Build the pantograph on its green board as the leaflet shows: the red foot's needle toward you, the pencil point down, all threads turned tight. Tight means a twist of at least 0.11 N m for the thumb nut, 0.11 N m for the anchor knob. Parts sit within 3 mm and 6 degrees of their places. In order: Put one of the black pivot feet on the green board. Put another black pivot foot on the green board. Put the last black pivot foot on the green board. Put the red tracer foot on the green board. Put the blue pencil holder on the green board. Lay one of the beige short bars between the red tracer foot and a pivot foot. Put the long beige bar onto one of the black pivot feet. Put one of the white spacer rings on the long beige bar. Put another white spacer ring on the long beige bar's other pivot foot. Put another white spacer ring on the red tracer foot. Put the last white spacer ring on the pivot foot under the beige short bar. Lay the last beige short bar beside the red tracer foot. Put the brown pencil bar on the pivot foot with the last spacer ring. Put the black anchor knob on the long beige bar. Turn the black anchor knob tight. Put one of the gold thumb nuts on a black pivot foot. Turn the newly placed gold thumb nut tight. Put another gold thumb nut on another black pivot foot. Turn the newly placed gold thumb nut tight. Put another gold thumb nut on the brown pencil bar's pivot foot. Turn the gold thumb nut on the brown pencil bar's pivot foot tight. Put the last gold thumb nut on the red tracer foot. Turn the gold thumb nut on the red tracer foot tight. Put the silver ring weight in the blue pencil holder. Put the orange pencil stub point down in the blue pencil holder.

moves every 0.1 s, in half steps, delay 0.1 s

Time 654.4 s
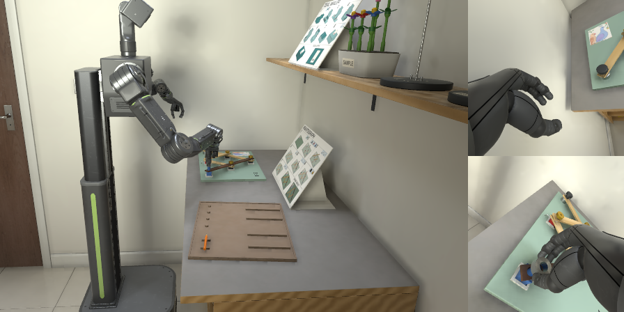C518 R477648675500600499488501599021t512521604i520554605m505556605r492536547l482535543e452603585 L424611775500600500422500437032t513483605i520439606m505439606r492466555l482467550e337583733

R499492497
R499486497
hold
hold
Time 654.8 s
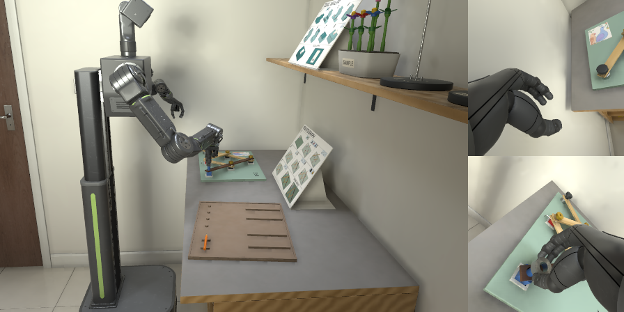C518 R477647675500600499488501599021t512521604i520554605m505556605r492536547l482535543e453602585 L424611775500600500422500437032t513483605i520439606m505439606r492466555l482467550e337583733

R498496499
hold
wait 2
R498500496503500499500
R496502495505500499500
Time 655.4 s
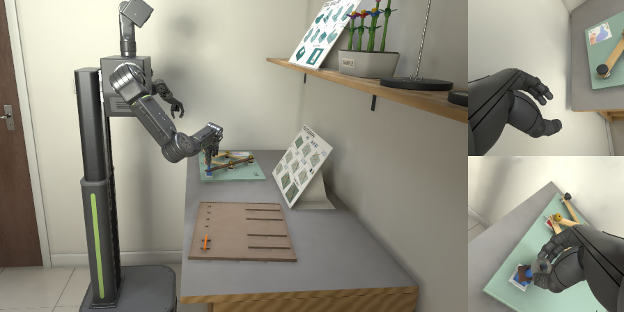C518 R477646675500600499488501599021t512521604i520554605m505556605r492536547l482535543e453602584 L424611775500600500422500437032t513483605i520439606m505439606r492466555l482467550e337583733

R496504495
R498506496
R499508497
R501506498
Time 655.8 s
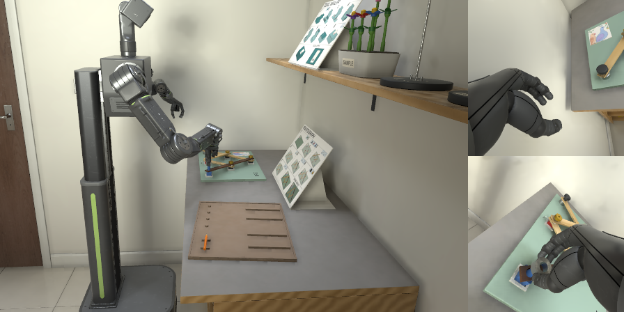C518 R477647675500600501488499599021t512521604i520554605m505556605r492536547l482535543e452603584 L424611775500600500422500437032t513483605i520439606m505439606r492466555l482467550e337583733

hold
R498502499
R496500500
hold
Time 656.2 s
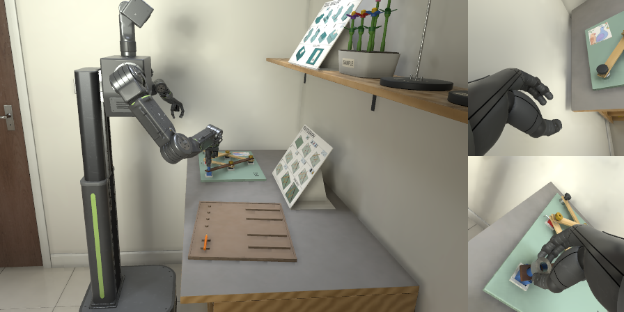C518 R477648675500600501488499599021t512521604i520554605m505556605r492536547l482535543e452603584 L424611775500600500422500437032t513483605i520439606m505439606r492466555l482467550e337583733

R495502497
hold
R499502495
R499500497
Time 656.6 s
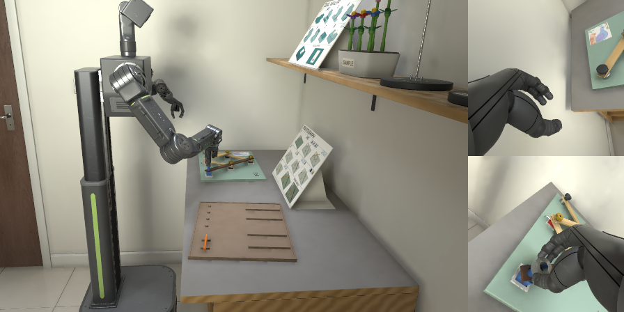C518 R477648675500600501488499599021t512521604i520554605m505556605r492536547l482535543e452603584 L424611775500600500422500437032t513483605i520439606m505439606r492466555l482467550e337583733

hold
hold
hold
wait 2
R498494496
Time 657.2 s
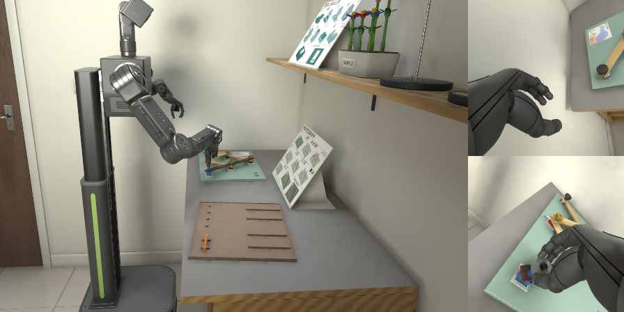C518 R477648675500600501488499599021t512521604i520554605m505556605r492536547l482535543e452603584 L424611775500600500422500437032t513483605i520439606m505439606r492466555l482467550e337583733

R496488495t502515496
R498486496
hold
hold
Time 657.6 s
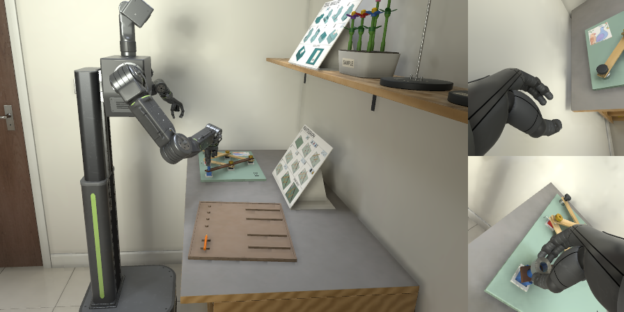C518 R477646674500600501488499599021t513521604i520554605m505556605r492536547l482535543e452603583 L424611775500600500422500437032t513483605i520439606m505439606r492466555l482467550e337583733

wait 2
R498500499
R501502498
R503504499501500498500
R500506500
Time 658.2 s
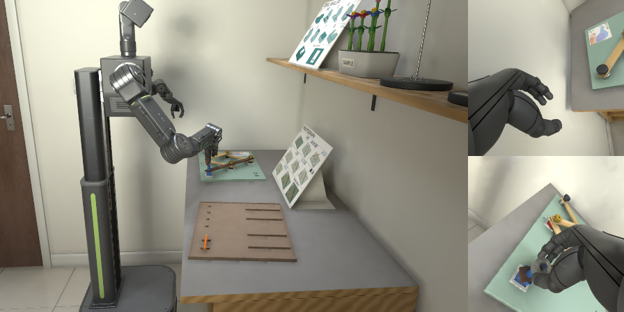C518 R477646674500600501488499599021t513521604i520554605m505556605r492536547l482535543e452603583 L424611775500600500422500437032t513483605i520439606m505439606r492466555l482467550e337583733

R500506500
R499506497
R499504497
R498502499
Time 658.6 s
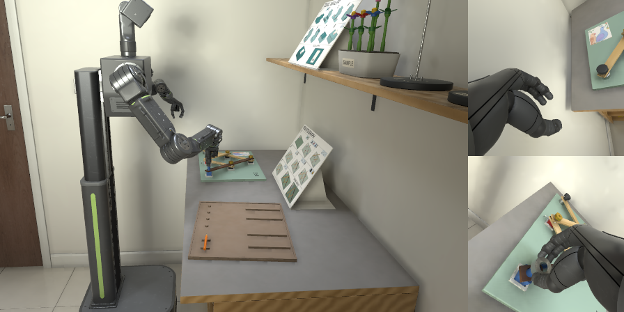C518 R477648675501600502488498599021t513521604i520554605m505556605r492536547l482535543e452603584 L424611775500600500422500437032t513483605i520439606m505439606r492466555l482467550e337583733

R498502499
R497502498
hold
R496502495
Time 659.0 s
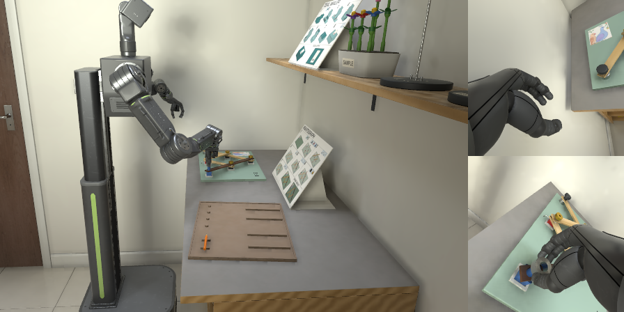C518 R477648675501600502488498599021t513521604i520554605m505556605r492536547l482535543e452603584 L424611775500600500422500437032t513483605i520439606m505439606r492466555l482467550e337583733

R499498497
R499500497
hold
hold
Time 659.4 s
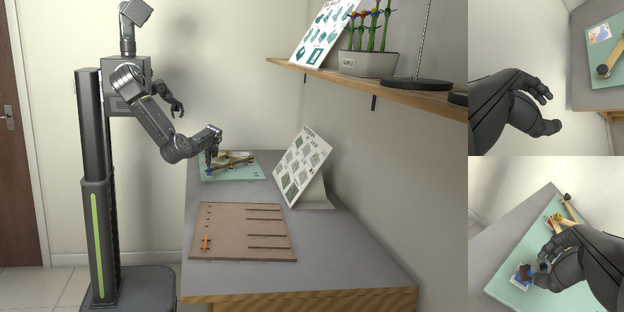C518 R477648675501600502488499599021t513521604i520554605m505556605r492536547l482535543e452603584 L424611775500600500422500437032t513483605i520439606m505439606r492466555l482467550e337583733

hold
hold
R498496496
R498490496
R498490496
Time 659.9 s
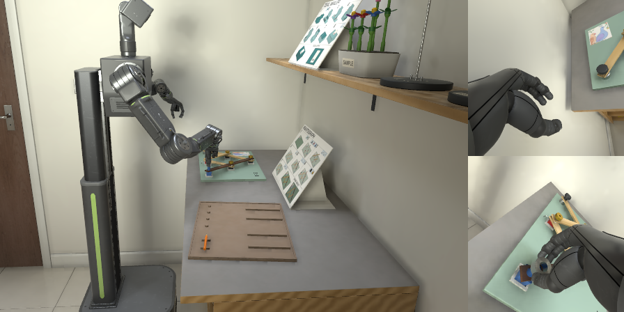C518 R477647675501600501488499599021t513521604i520554605m505556605r492536547l482535543e452603584 L424611775500600500422500437032t513483605i520439606m505439606r492466555l482467550e337583733

hold
hold
hold
Rt500514496
hold
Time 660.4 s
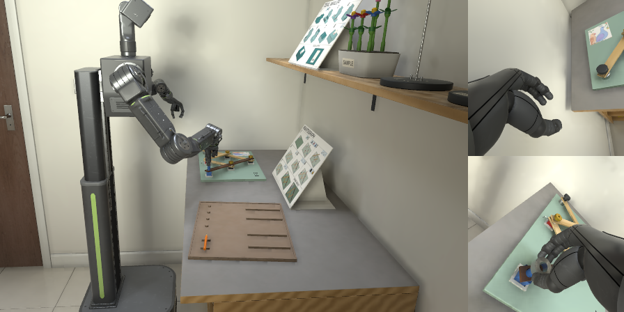C518 R477646675501600502488499599021t513521604i520554605m505556605r492536547l482535543e452603583 L424611775500600500422500437032t513483605i520439606m505439606r492466555l482467550e337583733

R498498499501500503500
R499502497
R499504497
R499506497
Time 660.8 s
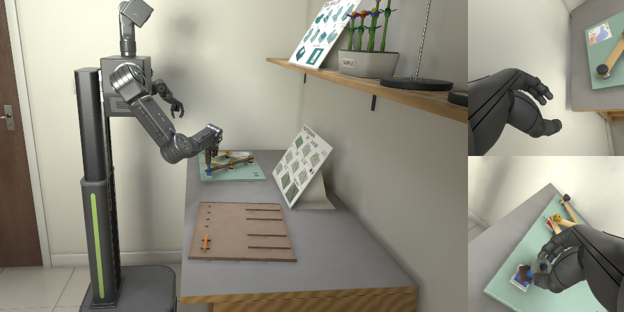C518 R477647675500600502488498599021t512521604i520554605m505556605r492536547l482535543e452603584 L424611775500600500422500437032t513483605i520439606m505439606r492466555l482467550e337583733

R501506498
R500504500
hold
R496502500
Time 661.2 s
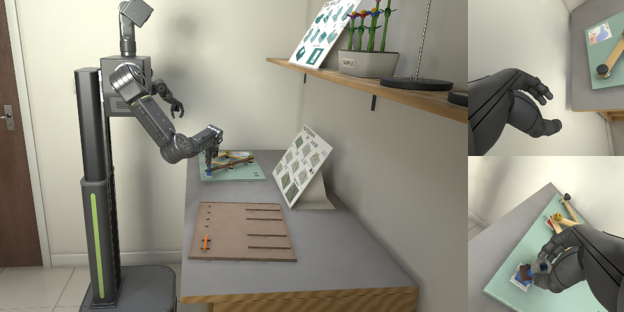C518 R477648675499600502488498599021t512521604i520554605m505556605r492536547l482535543e452603584 L424611775500600500422500437032t513483605i520439606m505439606r492466555l482467550e337583733

hold
R495502497
R496502495
R499502495
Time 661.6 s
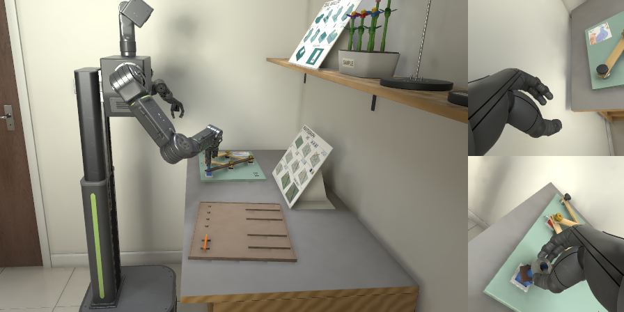C518 R477648675500600502488498599021t512521604i520554605m505556605r492536547l482535543e452603584 L424611775500600500422500437032t513483605i520439606m505439606r492466555l482467550e337583733

R500504496t502514497
R500500496
hold
hold
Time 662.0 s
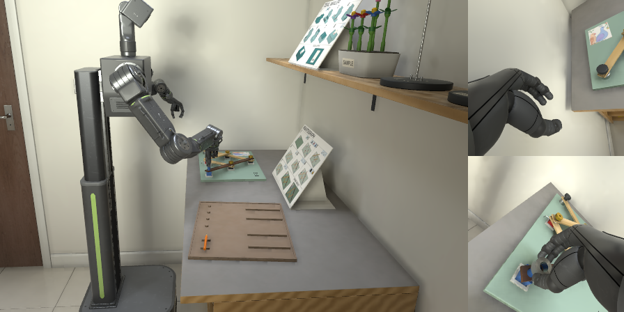C518 R477648675500600502488498599021t512521604i520554605m505556605r492536547l482535543e452603584 L424611775500600500422500437032t513483605i520439606m505439606r492466555l482467550e337583733

hold
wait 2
R499494497
R499488497
R499488497
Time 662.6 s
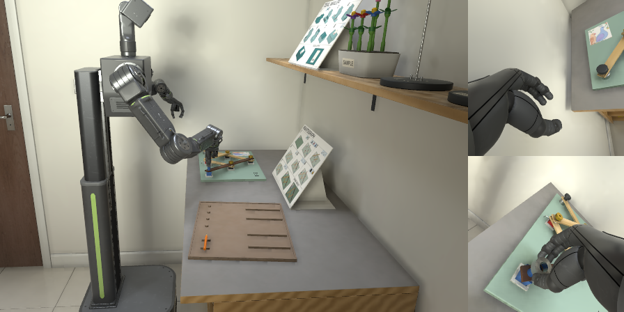C518 R477647674499600502488498599021t513521604i520554605m505556605r492536547l482535543e452603583 L424611775500600500422500437032t513483605i520439606m505439606r492466555l482467550e337583733

hold
hold
hold
hold
R498500499498500499500
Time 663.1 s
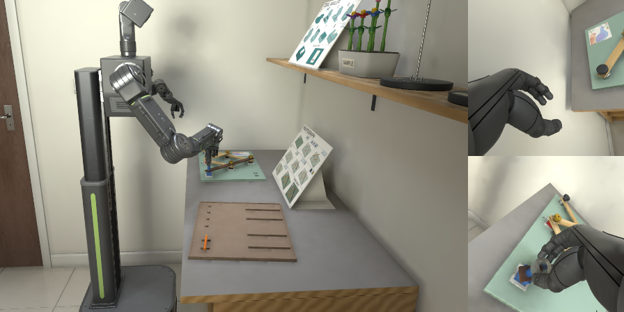C518 R477646674499600502488498599021t513521604i520554605m505556605r492536547l482535543e452603583 L424611775500600500422500437032t513483605i520439606m505439606r492466555l482467550e337583733

R498500499497500498500
R498504499
R498506499
R498506499
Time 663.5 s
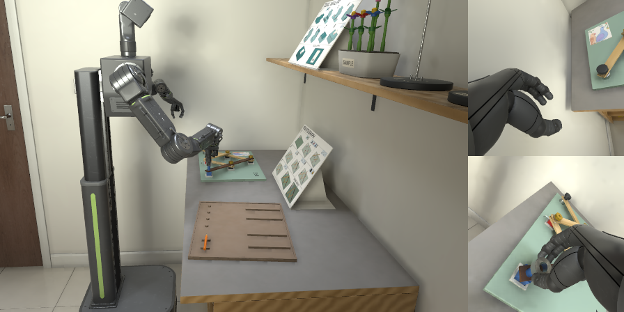C518 R477647674500600500488500599021t513521604i520554605m505556605r492536547l482535543e452603584 L424611775500600500422500437032t513483605i520439606m505439606r492466555l482467550e337583733

R499504497
R498504499
hold
hold
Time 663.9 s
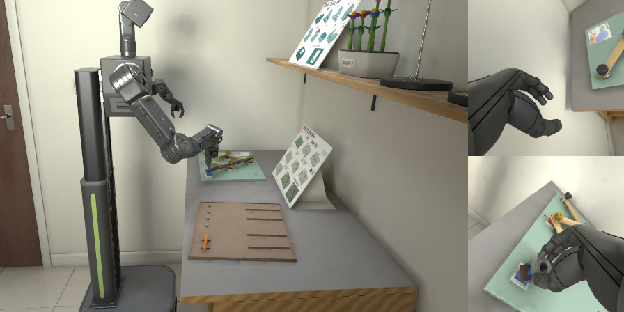C518 R477648675500600500488500599021t513521604i520554605m505556605r492536547l482535543e452603584 L424611775500600500422500437032t513483605i520439606m505439606r492466555l482467550e337583733

R497502498
hold
R496502495
R499500497
R499500497
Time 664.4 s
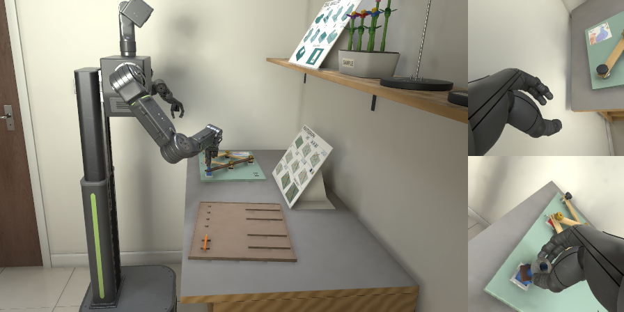C518 R477648675500600500488500599021t513521604i520554605m505556605r492536547l482535543e452603584 L424611775500600500422500437032t513483605i520439606m505439606r492466555l482467550e337583733

hold
hold
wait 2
R498496496
R496490495
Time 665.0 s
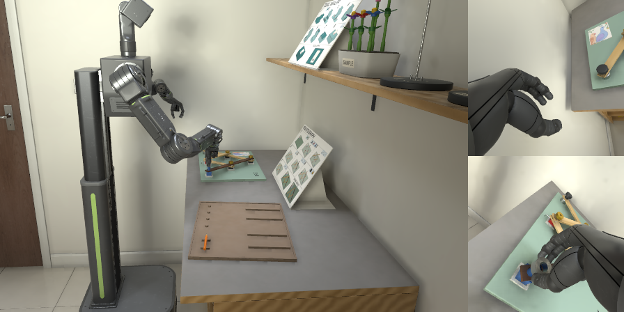C518 R477648675500600500488500599021t513521604i520554605m505556605r492536547l482535543e452603584 L424611775500600500422500437032t513483605i520439606m505439606r492466555l482467550e337583733

R498488496
hold
hold
hold
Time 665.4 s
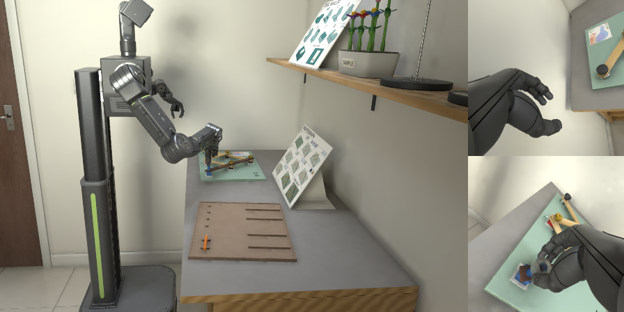C518 R477646674500600500488500599021t513521604i520554605m505556605r492536547l482535543e452603584 L424611775500600500422500437032t513483605i520439606m505439606r492466555l482467550e337583733

hold
R498500499
hold
R497504501
R498506499
R498506499
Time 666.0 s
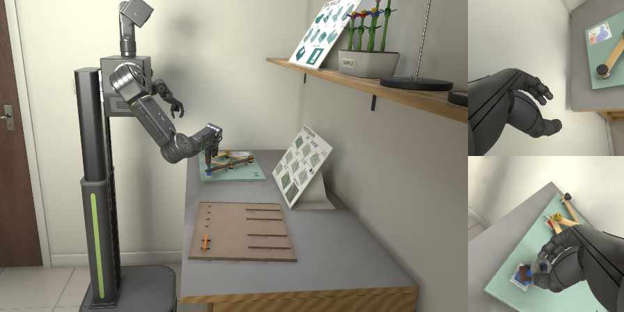C518 R477647675500600500488500599021t513521604i520554605m505556605r492536547l482535543e452603584 L424611775500600500422500437032t513483605i520439606m505439606r492466555l482467550e337583733

R501504498
hold
R498502499
hold
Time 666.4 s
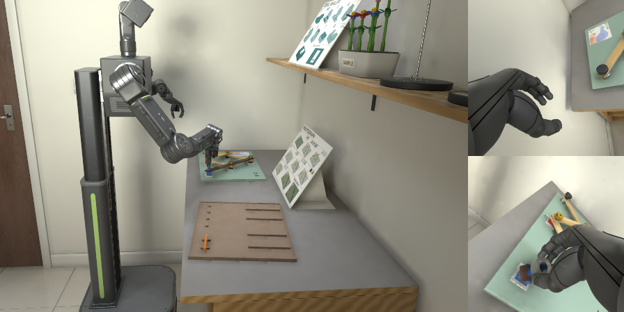C518 R477648675500600500488500599021t513521604i520554605m505556605r492536547l482535543e452603584 L424611775500600500422500437032t513483605i520439606m505439606r492466555l482467550e337583733

R496502500
R497502498
R496502495
R499502495
hold
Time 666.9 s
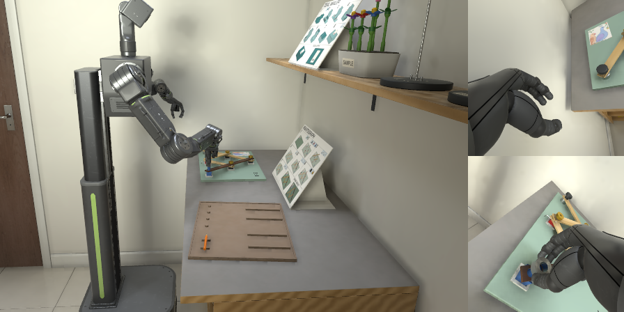C518 R477648675500600500488500599021t513521604i520554605m505556605r492536547l482535543e452603584 L424611775500600500422500437032t513483605i520439606m505439606r492466555l482467550e337583733

R499506497
R499508497
R499498497
hold
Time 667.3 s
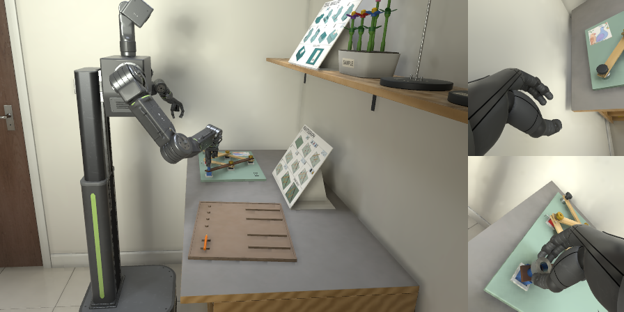C518 R477648675500600500488500599021t513521604i520554605m505556605r492536547l482535543e452603584 L424611775500600500422501437032t513483605i520439606m505439606r492466555l482467550e337583733

R499498497
hold
hold
hold
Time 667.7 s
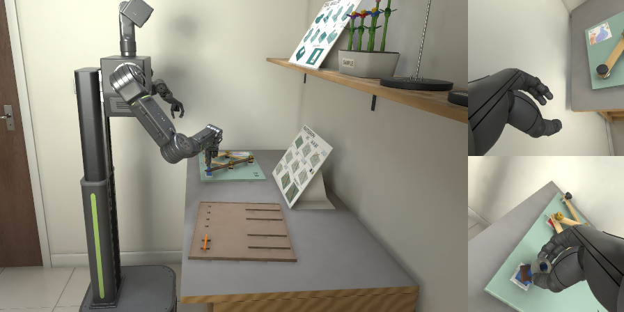C518 R477648675500600500488500599021t513521604i520554605m505556605r492536547l482535543e452603584 L424611775500600500422500437032t513483605i520439606m505439606r492466555l482467550e337583733

R498492499
R498486499
R498486499
hold
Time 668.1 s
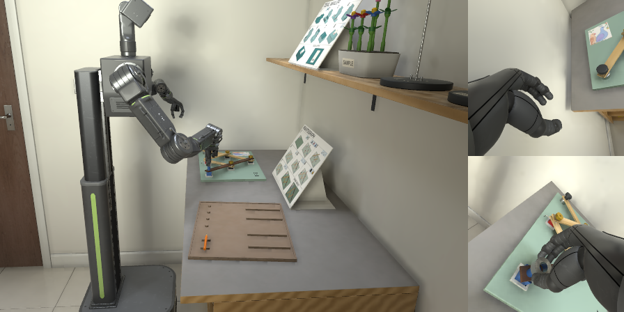C518 R477647675500600500488500599021t513521604i520554605m505556605r492536547l482535543e452603584 L424611775500600500422500437032t513483605i520439606m505439606r492466555l482467550e337583733

Rt500515496
hold
hold
R498504496
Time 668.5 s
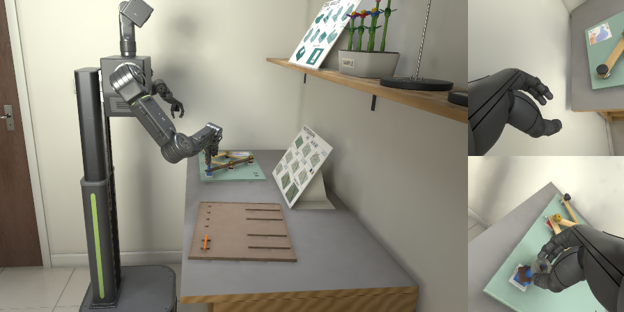C518 R477646675500600500488500599021t512521604i520554605m505556605r492536547l482535543e452603584 L424611775500600500422500437032t513483605i520439606m505439606r492466555l482467550e337583733

R498508496
R498508496
R499504497
hold
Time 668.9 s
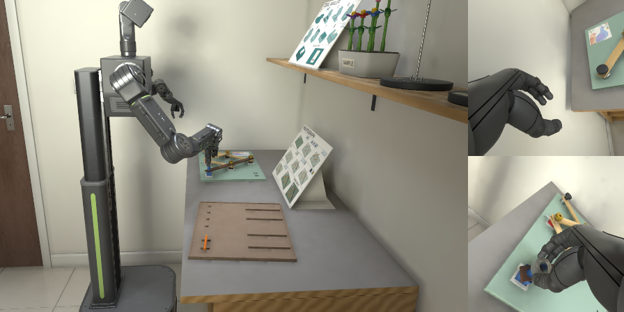C518 R477647674500600500488500599021t512521604i520554605m505556605r492536547l482535543e452603584 L424611775500600500422500437032t513483605i520439606m505439606r492466555l482467550e337583733

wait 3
R498500496
hold
hold
R497498498
hold
hold
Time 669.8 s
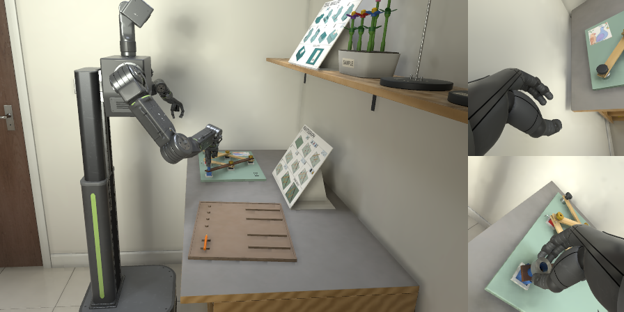C518 R477647674500600500488500599021t512521604i520554605m505556605r492536547l482535543e452603584 L424611775500600500422500437032t513483605i520439606m505439606r492466555l482467550e337583733

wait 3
R498500499
R498502499
hold
R498504496
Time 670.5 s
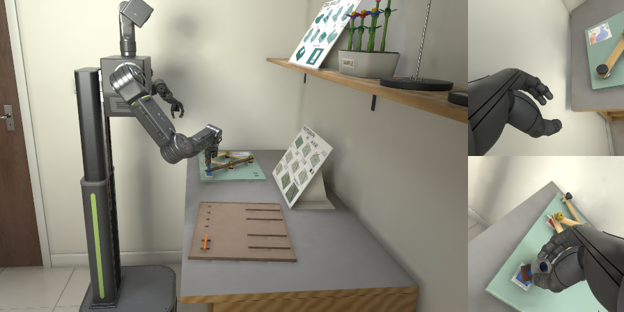C518 R477648674500600500488500599021t512521604i520554605m505556605r492536547l482535543e452603584 L424611775500600500422500437032t513483605i520439606m505439606r492466555l482467550e337583733

R498506496
R498510496
R498510499
R498512499
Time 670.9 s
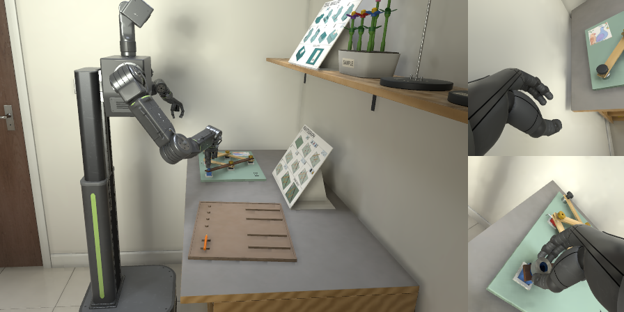C518 R477649674500600500488500599021t512521604i520554605m505556605r492536547l482535543e451603584 L424611775500600500422500437032t513483605i520439606m505439606r492466555l482467550e337583733

R498512499
R499512497
R499510497
R499508497
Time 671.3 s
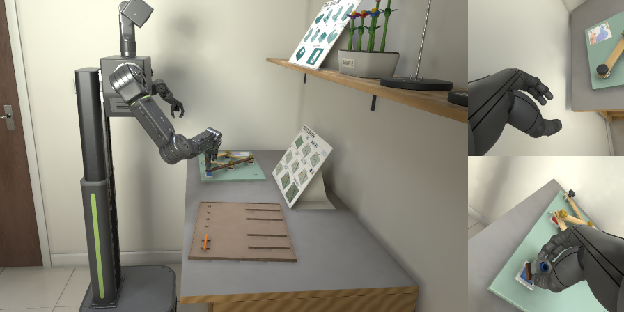C518 R477652674500600500488500599021t512521604i520554605m505556605r492536547l482535543e451604584 L424611775500600500422500437032t513483605i520439606m505439606r492466555l482467550e337583733

R498504499
hold
hold
hold
Rt501512497i500495499m500495498
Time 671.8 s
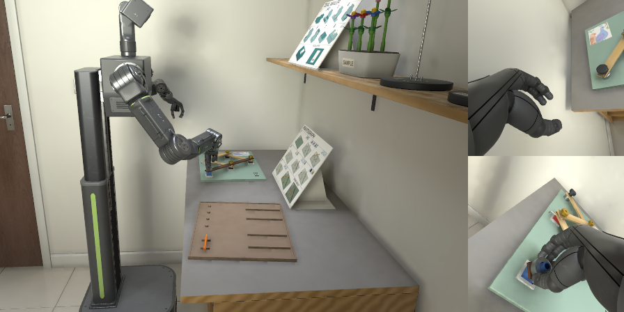C518 R477653674500600500488500599021t512521604i520554605m505556605r492536547l482535543e451604585 L424611775500600500422500437032t513483605i520439606m505439606r492466555l482467550e337583733

Rt500504499i500498499m500498499
Rt500499500i500501500m500501500
Rt500499500i499501500m500501500
Rt500498500i499502500m500502500
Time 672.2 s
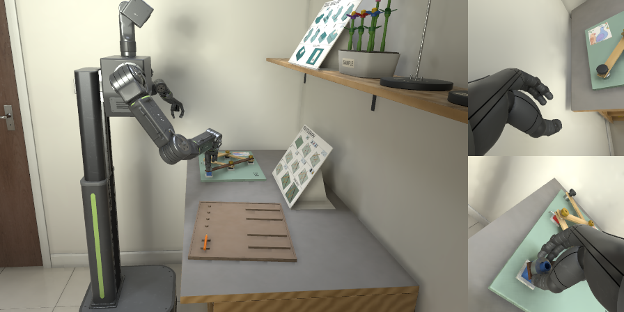C518 R477653674500600500488500599024t512519604i520555605m505557605r492536547l482535543e451604585 L424611775500600500422500437032t513483605i520439606m505439606r492466555l482467550e337583733

Rt500498500i500503500m500502500
Rt500495500i500507500m500505500r500499501l500499501
Rt500496500i500507500r500498503l500500502
Rt500498500i500505500r500499505l500499503
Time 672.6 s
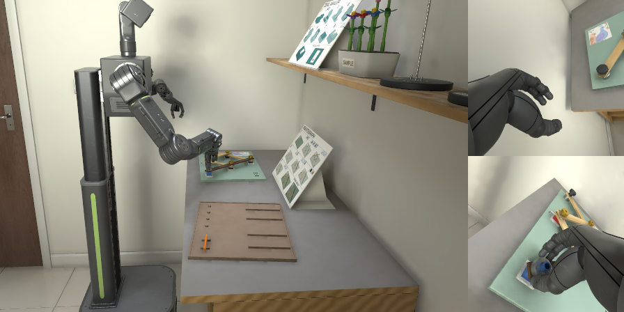C518 R477652674500600500488500599031t512516604i520560605m505561605r492535547l482535543e451604585 L424611775500600500422500437032t513483605i520439606m505439606r492466555l482467550e337583733

Rm500502500l501498503
R498494499r500500502l501498504
R497470498r500500503l500500503
R498444496
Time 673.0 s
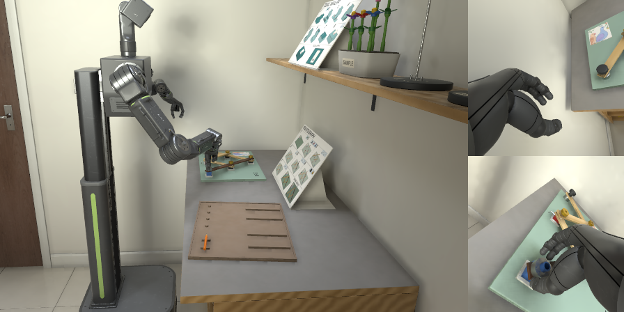C518 R477651674500600500488500599036t512515604i520563605m505564605r492534552l482533548e451604584 L424611775500600500422500437032t513483605i520439606m505439606r492466555l482467550e337583733

R499450497r500500503l500500502
R499472497
hold
hold
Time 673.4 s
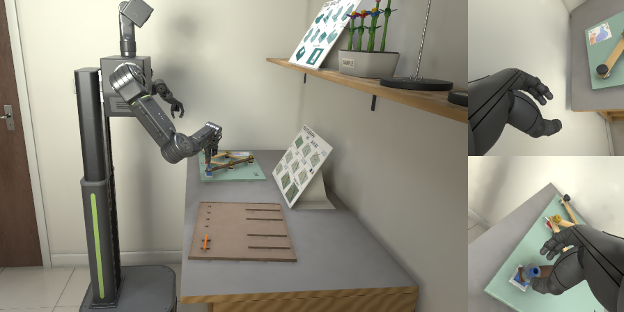C518 R477645674500600500488500599036t512515604i520563605m505564605r492534555l482533550e452602583 L424611775500600500422500437032t513483605i520439606m505439606r492466555l482467550e337583733

hold
Rt501499500i500502500m500499500
Rt501494501i499508501m500492497
Rt500485501i496517501m499479483
Rt500479499i495521499m500475466
Rt500481498i495517497m501483467
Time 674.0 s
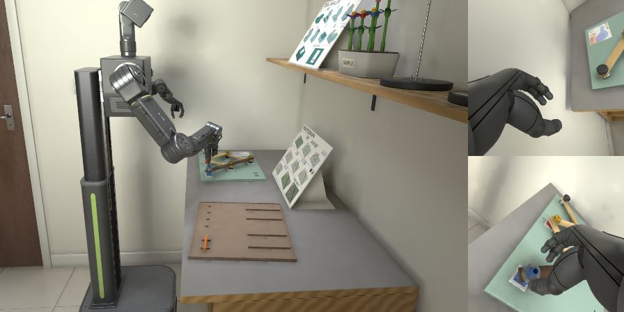C518 R477645674500600500488500599041t513509605i518572606m504554600r492534555l482533550e452602583 L424611775500600500422500437032t513483605i520439606m505439606r492466555l482467550e337583733

Ri496509498m501495479
Rt500494499m500498492
Rm500499495
Rm500500496
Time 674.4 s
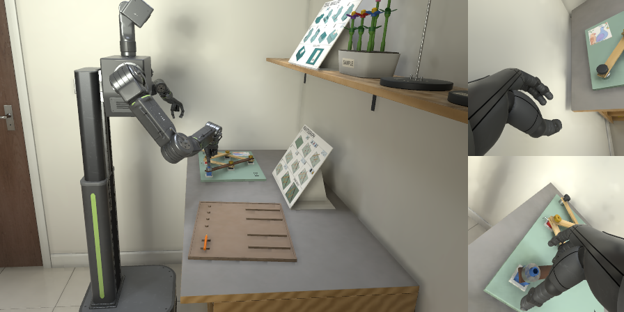C518 R477645674500600500488500599060t512490603i513589604m505537566r492534555l482533550e452602583 L424611775500600500422500437032t513483605i520439606m505439606r492466555l482467550e337583733

hold
R506500478500506500500t500505501i500491499m500500499
R520500442501516503500t500509500i500484492
R535502402500530507500t500512495i500485488
